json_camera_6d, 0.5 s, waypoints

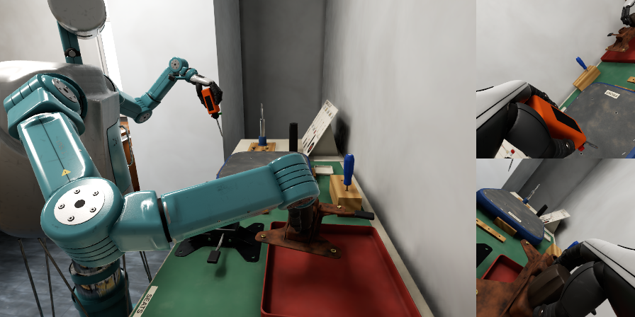R 139 121 612, 19 78 60, 35 -62 70, 49, tips 15 11 124, 25 75 126, 7 75 126. L -116 -239 1194, 28 93 22, -89 17 41, 36, tips 16 -22 124, 21 -72 126, 5 -73 125. Base. Camera 492, -5 -95 -32
{"right": {"position": [0.139, 0.121, 0.612], "rotation": [-0.916, -0.080, 0.394, 0.354, -0.622, 0.698], "gripper": 0.049, "thumb": [0.015, 0.011, 0.124], "index": [0.025, 0.075, 0.126], "middle": [0.007, 0.075, 0.126]}, "left": {"position": [-0.116, -0.239, 1.194], "rotation": [-0.350, 0.311, -0.884, -0.893, 0.174, 0.415], "gripper": 0.036, "thumb": [0.016, -0.022, 0.124], "index": [0.021, -0.072, 0.126], "middle": [0.005, -0.073, 0.125]}, "base": [0.000, 0.000, 0.000]}

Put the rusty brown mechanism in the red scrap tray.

{"right": {"position": [0.139, 0.117, 0.611], "rotation": [-0.916, -0.077, 0.395, 0.350, -0.635, 0.688], "gripper": 0.034, "thumb": [0.017, 0.043, 0.118], "index": [0.023, 0.060, 0.122], "middle": [0.006, 0.058, 0.120]}, "left": {"position": [-0.116, -0.240, 1.194], "rotation": [-0.350, 0.311, -0.884, -0.893, 0.173, 0.415], "gripper": 0.021, "thumb": [0.020, -0.052, 0.114], "index": [0.020, -0.050, 0.119], "middle": [0.005, -0.065, 0.122]}, "base": [-0.034, -0.135, 0.153]}
